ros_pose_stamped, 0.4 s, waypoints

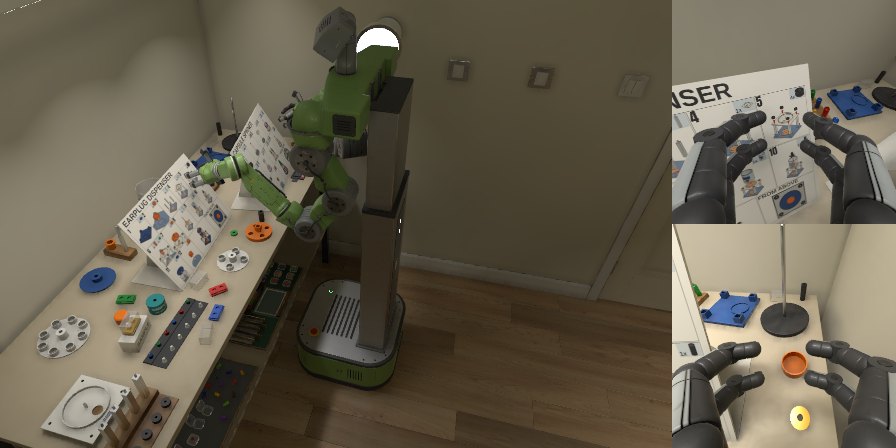R 482 -489 148, 86 13 -49, 15 -99 0, 43, tips 18 -30 130, 18 30 131, -18 30 131, -18 -30 131. L 551 134 228, 84 -29 -45, -32 -95 0, 40, tips 18 28 147, 18 -28 147, -18 -28 147, -18 28 147. Base. Camera -342 1309 1150, 23 -73 -64, -96 -29 -1
right_pose: {position: {x: 0.4823, y: -0.4889, z: 0.1482}, orientation: {x: -0.862, y: -0.064, z: -0.502, w: 0.038}}
right_gripper: {position: 0.0433}
right_thumb: {thumb_x: 0.0184, thumb_y: -0.0298, thumb_z: 0.1305}
right_index: {index_x: 0.0184, index_y: 0.0295, index_z: 0.1308}
right_middle: {middle_x: -0.0184, middle_y: 0.0295, middle_z: 0.1308}
right_ring: {ring_x: -0.0184, ring_y: -0.0295, ring_z: 0.1308}
left_pose: {position: {x: 0.5507, y: 0.1343, z: 0.2282}, orientation: {x: 0.841, y: -0.139, z: 0.516, w: 0.086}}
left_gripper: {position: 0.0397}
left_thumb: {thumb_x: 0.0184, thumb_y: 0.0280, thumb_z: 0.1466}
left_index: {index_x: 0.0184, index_y: -0.0276, index_z: 0.1465}
left_middle: {middle_x: -0.0184, middle_y: -0.0276, middle_z: 0.1465}
left_ring: {ring_x: -0.0184, ring_y: 0.0276, ring_z: 0.1465}
base: {forward: 0.0000, left: 0.0000, turn_left: 0.000}

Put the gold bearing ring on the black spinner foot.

right_pose: {position: {x: 0.4611, y: -0.5192, z: 0.0446}, orientation: {x: -0.856, y: -0.041, z: -0.514, w: 0.025}}
right_gripper: {position: 0.0436}
right_thumb: {thumb_x: 0.0184, thumb_y: -0.0299, thumb_z: 0.1305}
right_index: {index_x: 0.0184, index_y: 0.0297, index_z: 0.1309}
right_middle: {middle_x: -0.0184, middle_y: 0.0297, middle_z: 0.1309}
right_ring: {ring_x: -0.0184, ring_y: -0.0297, ring_z: 0.1309}
left_pose: {position: {x: 0.5507, y: 0.1339, z: 0.2281}, orientation: {x: 0.841, y: -0.139, z: 0.516, w: 0.086}}
left_thumb: {thumb_x: 0.0184, thumb_y: 0.0277, thumb_z: 0.1467}
left_index: {index_x: 0.0184, index_y: -0.0282, index_z: 0.1470}
left_middle: {middle_x: -0.0184, middle_y: -0.0282, middle_z: 0.1470}
left_ring: {ring_x: -0.0184, ring_y: 0.0282, ring_z: 0.1470}
base: {forward: 0.0000, left: 0.0001, turn_left: 0.000}
